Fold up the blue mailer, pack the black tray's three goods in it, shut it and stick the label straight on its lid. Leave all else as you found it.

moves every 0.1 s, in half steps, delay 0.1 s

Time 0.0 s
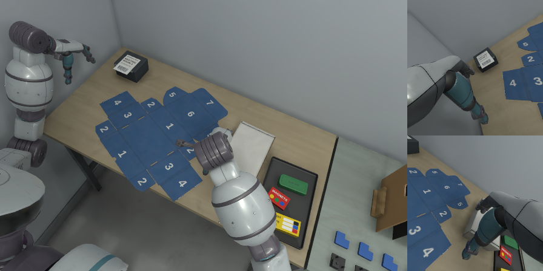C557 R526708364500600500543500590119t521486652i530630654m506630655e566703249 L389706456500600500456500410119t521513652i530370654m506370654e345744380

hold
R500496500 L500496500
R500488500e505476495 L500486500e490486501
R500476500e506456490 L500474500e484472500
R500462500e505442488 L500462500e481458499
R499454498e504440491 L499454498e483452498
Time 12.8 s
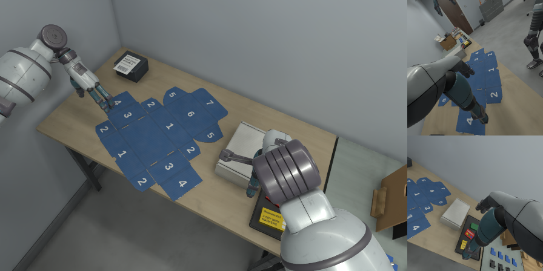C557 R548651324501600501545499589119t521486652i530630654m506630654e582634200 L409712420509600495415510552119t521514652i530370654m506370654e345674340

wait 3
R496502502501500502500
R488508504500498504500
R479516506499498512500
R467524510499496516500
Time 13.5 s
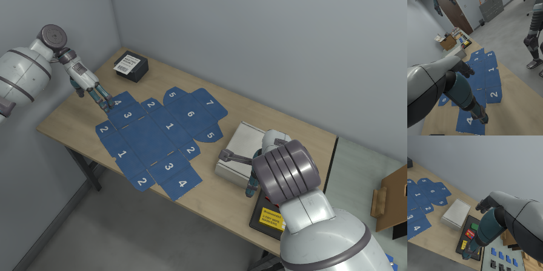C557 R547652324500600501545499589119t521486652i530630654m506630654e582634200 L409712420509600495415510552119t521514652i530370654m506370654e345674340

R455532514500496522500
R443538516498496528500
R432540517499496534500
R421542518498496539500e492530511
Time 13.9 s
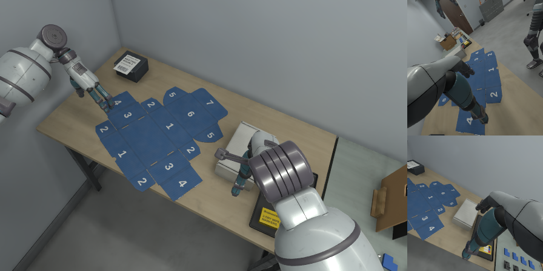C557 R538658327485599500542506590119t521486652i530630654m506630654e581638202 L409712420508600495415510552119t521514652i530370654m506370654e345674340

R412544516499498546500e489532510
R404544515497498551500e488540511
R395542513493500557500e483550511
R390536513492502563500e480556513
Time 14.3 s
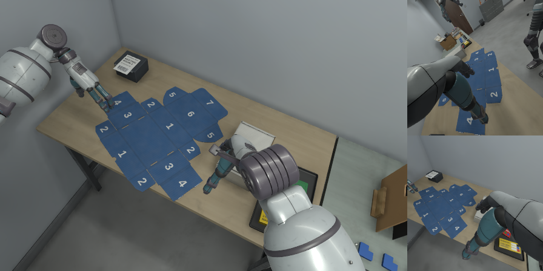C557 R519666330457590498536519591119t521486652i530630654m506630654e579645205 L409712420508600495415510552119t521514652i530370654m506370654e345674340

R386526513490506568500e476558510 L501498502499500498500
R386522513488508573500e472564507
R388512514484512580500e469568505
R398504516480516584500e465572502
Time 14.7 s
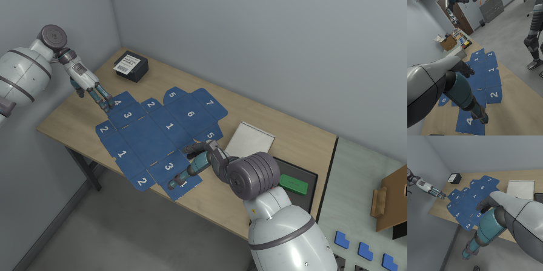C557 R494671333421562495525540588119t521486652i530630654m506630654e574657208 L409712420509599494415511552119t521514652i530370654m506370654e345674340

R406498519475520587500e460578500
R419488526468524592500e456580498
R435480535464528597500e451580496
R456476545460530601500e447578493
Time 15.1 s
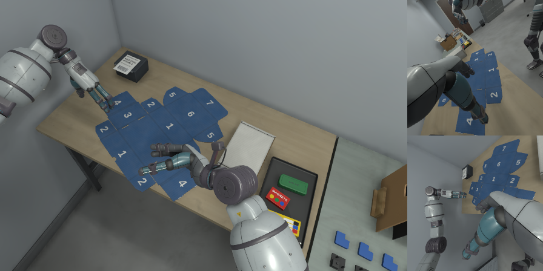C557 R474668337400506501505564577119t521486652i530630654m506630654e566672209 L409712420509599494415511552119t521514652i530370654m506370654e345674340

R481474555454534604500e446574491
R509470565449536607500e447568493
R533472573445538609500e452558498
R550474576444536607500e457548504
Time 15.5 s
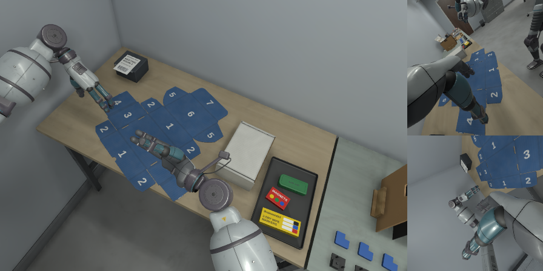C557 R470660348422445529469575558119t521486652i530630654m506630654e556686208 L409712420509599494415511552119t521514652i530370654m506370654e345674340

R560480575445532604500e464536509
R567490569446530601500
R568504562446528601500
R563518553447524599500
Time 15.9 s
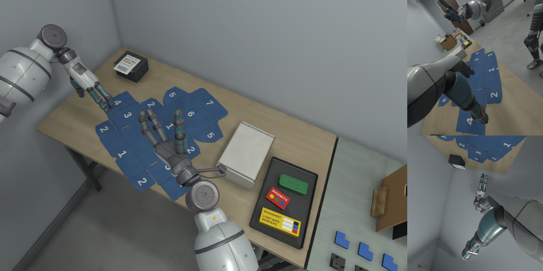C557 R484654365482427566430557543119t521486652i530630654m506630654e549694210 L409712421509599494415511552119t521514652i530370654m506370654e345674340

R554534544447522599500
R542548535448522596500
R526564525449520593500
R513572516449518589500e482512522
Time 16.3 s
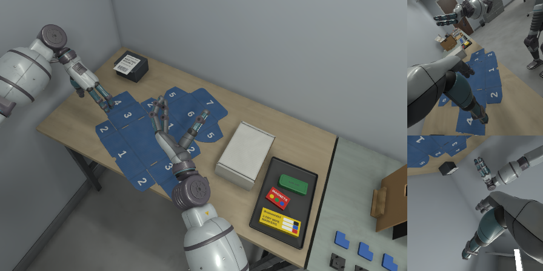C557 R497662375534462586411516542119t521486652i530630654m506630654e544698214 L409712420509599494415511552119t521514652i530370654m506370654e345674340

R500576504448518587500e488506524
R488578495450518582500e487504522
R475580486450516577500e481508521
R464576478450516570500e483508520
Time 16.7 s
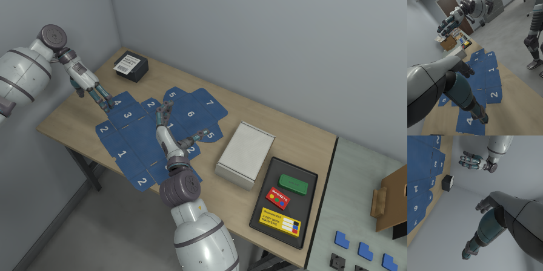C557 R499680377551521584419479554119t521486652i530630654m506630654e540700218 L409712420509599494415511552119t521514652i530370654m506370654e345674340

R456570471452516565500e483508520
R452562464454516559500e485508519
R449554461454516555500e485506519
R447550457456514550500e486506516
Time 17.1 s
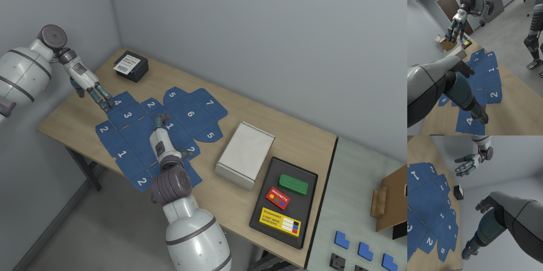C557 R490696370538567564439466571119t521486652i530630654m506630654e536702221 L409712420509599494415511552119t521514652i530370654m506370654e345674340

R449540457459512543500e488504515
R452536455461512538500e488506513
R455528456465510533500e488506513
R459520458469510527500e490504512 L500498500
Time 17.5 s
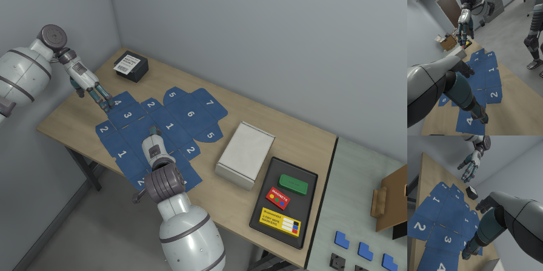C557 R479707360517591538456472585119t521486652i530630654m506630654e533703224 L409712420509599494415511552119t521514652i530370654m506370654e345674340

R463516463472508523500e490502512
R468512469474506520500e492500511
R475510472479506515500e493500508
R479508477483504511500
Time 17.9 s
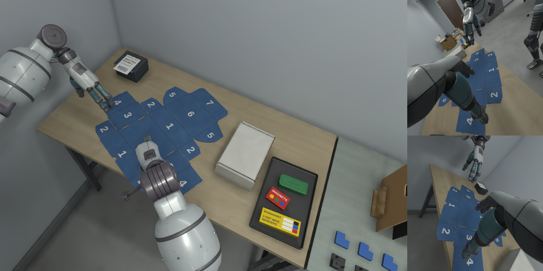C557 R470710352502598519465483592119t521486652i530630654m506630654e531704226 L409712420509599494415511552119t521514652i530370654m506370654e345674340

R485506483488502508500
R493502490493502504500
hold
hold
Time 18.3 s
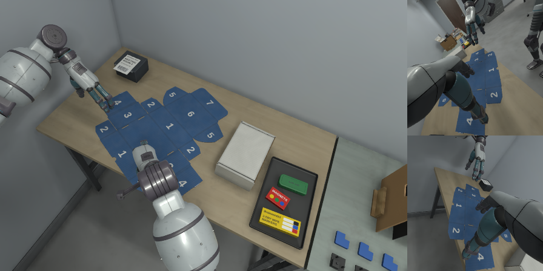C557 R467712348497599510468489594119t521486652i530630654m506630654e530705227 L409712420509599494415511552119t521514652i530370654m506370654e345674340

hold
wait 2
R498500501
hold
hold
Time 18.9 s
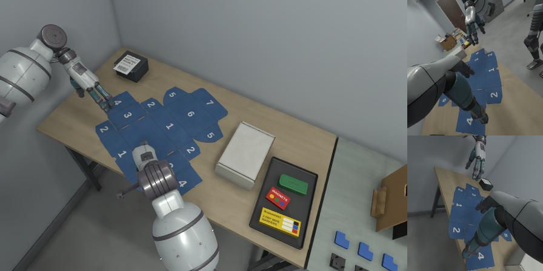C557 R467712348497599510469490594119t521486652i530630654m506630654e530704227 L409712420509599494415511552119t521514652i530370654m506370654e345674340

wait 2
Li498500500m500515500
Li495500500m500548488
Li493500499m502569459
Li494500499m503557442
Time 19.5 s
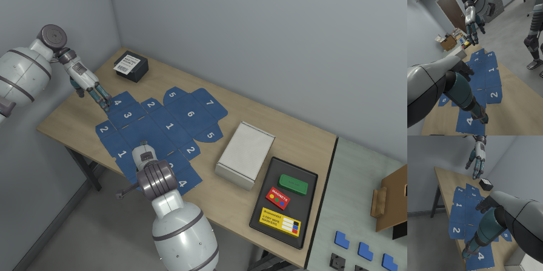C557 R467712348497599510469490594119t521486652i530630654m506630654e530705227 L409712420509599494415511552107t521514652i527371653m506403649e345674340

Lm503528452
hold
Lm500501493
hold
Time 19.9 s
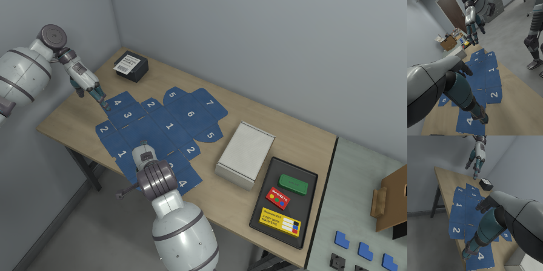C557 R467712348497599510469490594119t521486652i530630654m506630654e530705227 L409712420509599494415511552085t521514652i522371653m509445594e345674340

hold
Rm500499500
Ri498500500m500485501
Ri495500500m500448485
Ri493500499m502430456
Ri494500499m503444445
Rm502475458
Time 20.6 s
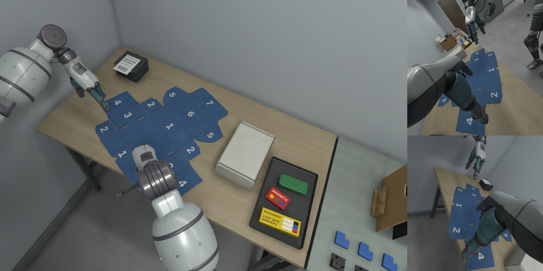C557 R467712348497599510469490594098t521486652i525629653m506579639e530705227 L409712420509599494415511552086t521514652i522371653m508445593e345674340

hold
Rm500498492
Rm500500494
hold
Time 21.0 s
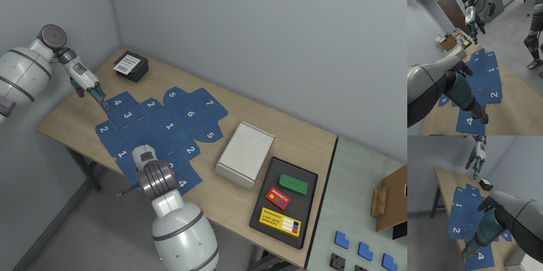C557 R467712348497599510469490594086t522486652i522629653m508554597e530705227 L409712420509599494415511552086t521514652i522371653m508445593e345674340

hold
hold
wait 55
L500506500500486500500
L501510497500472500500
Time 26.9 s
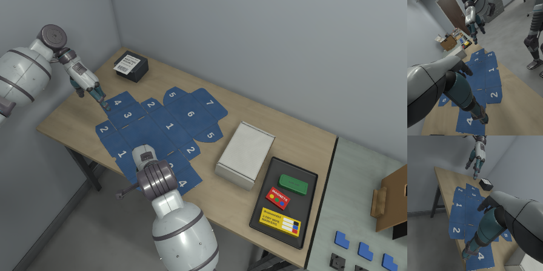C557 R467712348497599510469490594086t522486652i522629653m508555593e530705227 L409712420509599494415511552086t521514652i522371653m508445593e345674340

L498514496500464500500
L500512496502464499500
L501512497502464499500
L503514496500464500500
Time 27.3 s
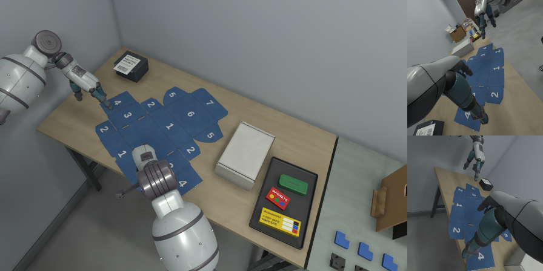C557 R467712348497599510469490594086t522486652i522629653m508555593e530705227 L409714420510599497406510532086t521514652i522371653m508445593e339679334

L502514499500464500500
L501514497502464499500
L501514497502464499500
L501512497501468497500
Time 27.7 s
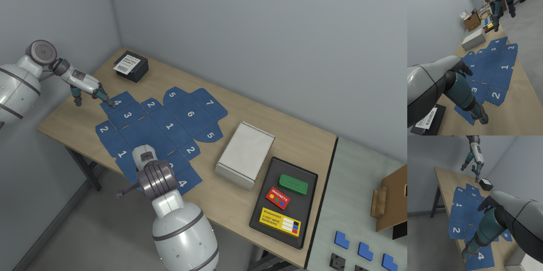C557 R467712348497599510469490594086t522486652i522629653m508555593e530705227 L409717420510600499401510508086t521514652i522371653m508445593e334685327

L502506499501480497500
L500504500500492500500
hold
hold
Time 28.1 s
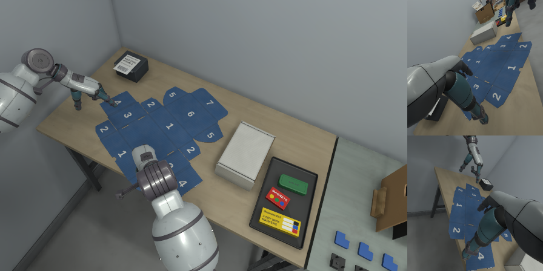C557 R467712348497599510469490594086t522486652i522629653m508555593e530705227 L410718420510599501401510492086t521514652i522371653m508445593e331689323

hold
hold
hold
hold
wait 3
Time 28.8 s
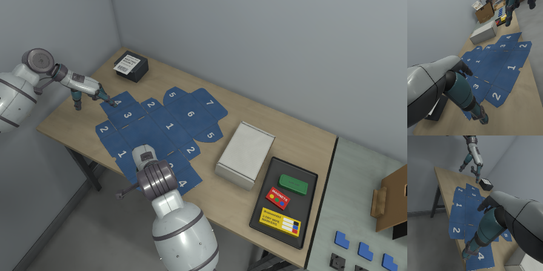C557 R467712348497599510469490594086t522486652i522629653m508555593e530705227 L410718420510599501401510493086t521514652i522371653m508445593e331689323

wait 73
R502510504501496502500t500503501i500490502 L503504501500510500500t500497501i499510502
R504518507501492502500t500506501i500486502 L504508500500520500500t500494501i499514502
R505526509501490502500t500509501i500485501 L506512504499526498500t500491501i500515501
R505524509501488502500t500511500i500488500 L506512504499526498500t500489500i500512500
R505526509501488502500t499511500i499489500 L506512504500528500500t500489500i500511500
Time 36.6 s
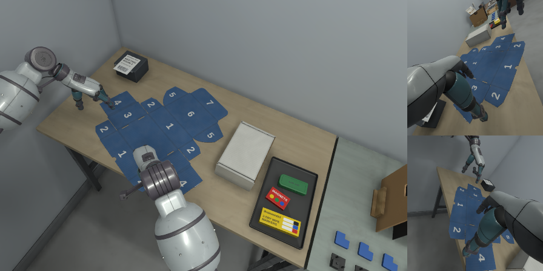C557 R467715349496599510464489593073t522492653i522616654m508555593e530704227 L410720420511599500401511503073t522508653i521384654m508445593e334687326

R505522509501490502500t499511500i499489496 L505510502500528500500t500489500i500511496
R504524507503490501500t500511500i501489490 L507510501500526500500t500489500i501511490
R504524507503490501500t501510500i501494492 L505512502499526498500t500490500i501506492
R504526507501490502500t501510494i501496492 L506510504499526498500t500490494i501504492
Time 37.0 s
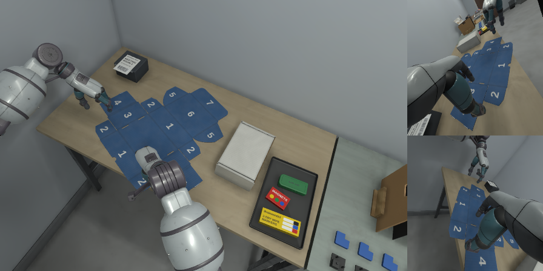C557 R468720351495599511458488590052t521506653i522600650m508555593e532704226 L411722420511599498403511522052t522494653i522400650m508445593e339684330

R505524509501490502500t502511487i501497494 L506510504498526501500t501489487i501503494
R504524507501490502500t501509494i500497499 L506510504498526501500t502491494i500503499m500500499
R504524507501490502500t500511502i502489495m501500497 L505512502500528500500t501489502i502511495m500500496
R503524505501490502500t499498501i500500498m501500500 L505510502500526500500t500502501i500500498m500501500
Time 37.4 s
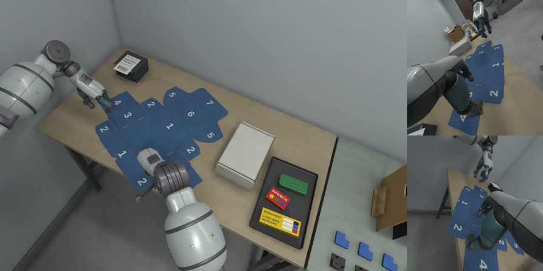C557 R468725352493599511451487586035t523519644i523595642m508555593e533703225 L413724420511599495409512540035t523481644i523405642m508445593e345680336

R503526505503490501500t500500493i500502500 L505510502500526500500t500500493i500498500m500500501
R503526505502492499500t500504496i500499501m500499500 L505510502500526500500t499496496i500501501m500501500
R501528506500496500500t500497498i500502500m500500501 L505512502500528500500t499503498i500498500m500500501
R500528504t500499497i500502500 L505512502500526500500t500501497i500498500
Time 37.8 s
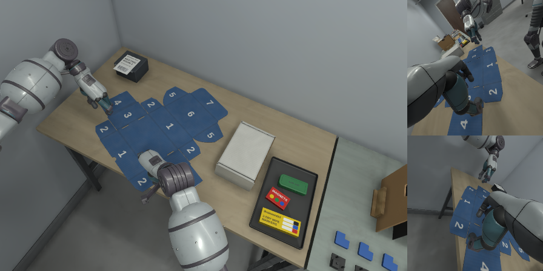C557 R469730353492599512446486583032t523522642i523594641m509555592e533703225 L413726421511599493418513556031t523478642i523406641m508446592e352675340

R499530503t500503497i500498499m500500499 L505512502498526501500t500497497i500502499m500500499
R499530503t500499497i500502500m500500501 L506524499498522501500t501501497i500498500m500499500
R497530504t501499498i500501499 L509536500500516500500t501501498
R497528504 L508556498i500497500m500500501
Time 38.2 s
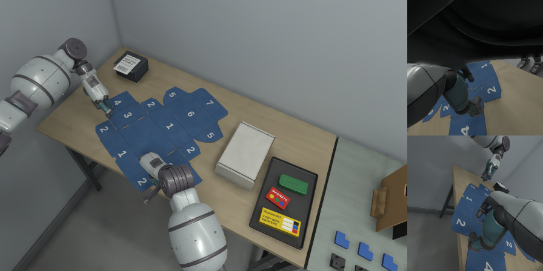C557 R469736354492599511445486583029t523524640i524592640m509554592e532704225 L415729421510599490429514569029t523476640i524408640m508446592e360670345

R497526504t500499499 L507564496t500501499
R498516501 L503544496
L500516500
hold
